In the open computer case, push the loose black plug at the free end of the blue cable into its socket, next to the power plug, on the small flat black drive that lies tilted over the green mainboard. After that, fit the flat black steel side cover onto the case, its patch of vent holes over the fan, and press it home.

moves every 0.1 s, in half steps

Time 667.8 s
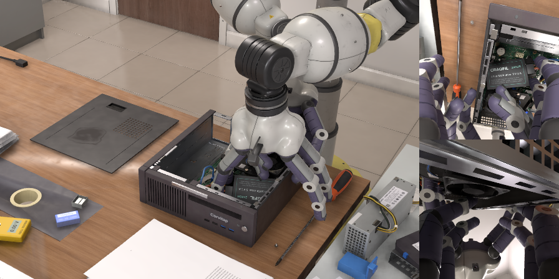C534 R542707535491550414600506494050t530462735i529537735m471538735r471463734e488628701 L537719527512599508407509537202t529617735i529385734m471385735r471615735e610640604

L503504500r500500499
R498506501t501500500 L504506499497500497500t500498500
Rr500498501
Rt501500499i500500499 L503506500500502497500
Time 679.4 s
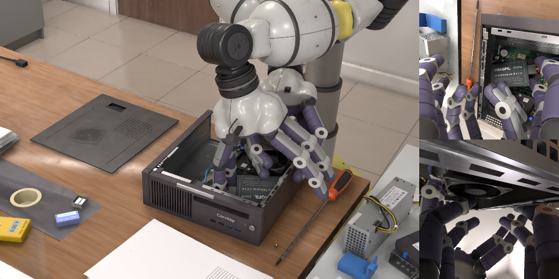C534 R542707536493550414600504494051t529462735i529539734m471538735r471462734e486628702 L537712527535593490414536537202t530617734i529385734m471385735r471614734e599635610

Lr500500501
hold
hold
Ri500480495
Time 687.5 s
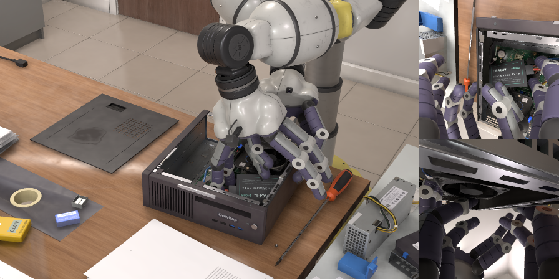C534 R543707536492550414600506494049t530463734i529538734m471538735r471462734e487628702 L536713528533594492413534537202t530617734i529385734m471385735r471616735e600635610

L506508501r500499500
Rt500498500 L507508499t500498501
hold
L506508501498500494500t500497501
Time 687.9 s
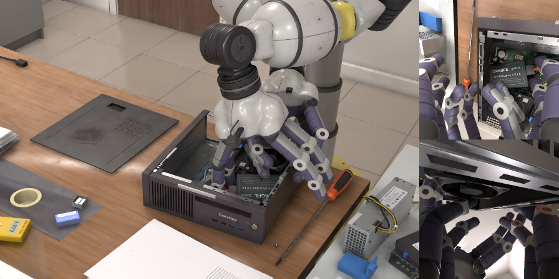C534 R543707536492550414600505494050t530462734i529538734m471538735r471462734e487628702 L537713528532594492413533537202t530617734i529385734m471385735r471616734e601636609

hold
Lt500496501
Rt500499501
R497502500
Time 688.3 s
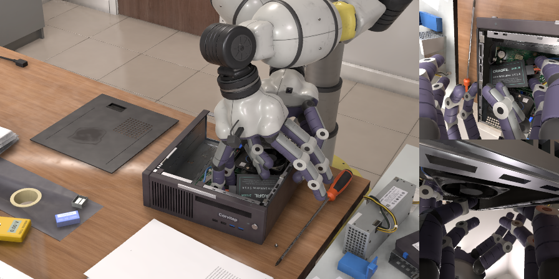C534 R543707536492550414600505494050t530462734i529538734m471538735r471462734e487628702 L537713528532594492413533537202t530617734i529385734m471385735r471616734e601636609

Lt500496502r500498500
L503506500
L504504499t499495502
R499502498 L504502499r500499501
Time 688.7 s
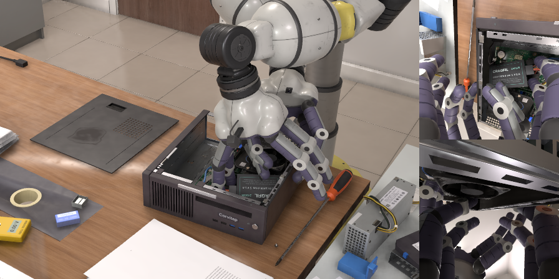C534 R543707536492550414600505494050t529462735i529538734m471538735r471462734e487628702 L537713528532594492413533537202t530616735i529385734m471385735r471614734e601636609

L504502499r500500501
R500502500t500498500 L503500500
L502500499t500496501r500501500
L502498499
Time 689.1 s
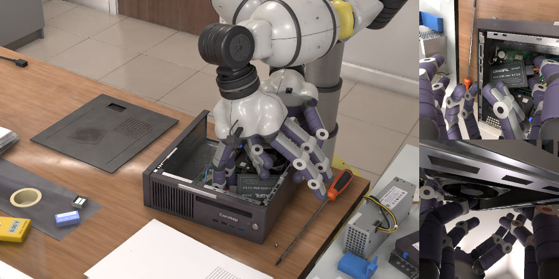C534 R543708536492550414600505494050t529462734i529538734m471538735r471462734e487628702 L537713528533594492413534537202t529615735i529385734m471385735r471614735e600635610

hold
L502498499
R500502500
Lt500498501
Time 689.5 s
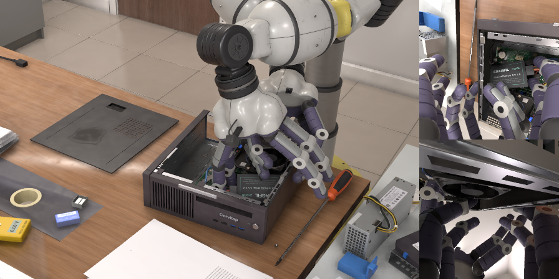C534 R543708536492550414600505494050t529462734i529538734m471538735r471462734e487628702 L537712528534594491414535536202t529614735i529385734m471385735r471615735e598634611

hold
Rt501499501
hold
Lt500499500
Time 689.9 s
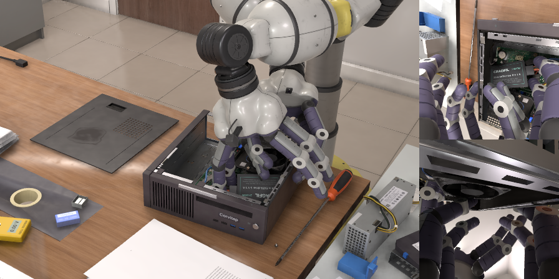C534 R543707536492550414600505494050t530462735i529538734m471538735r471462734e487628702 L537712528534594491414535536202t529614735i529385734m471385735r471615735e599634611

Rt500499500
L501502502
hold
L500502503
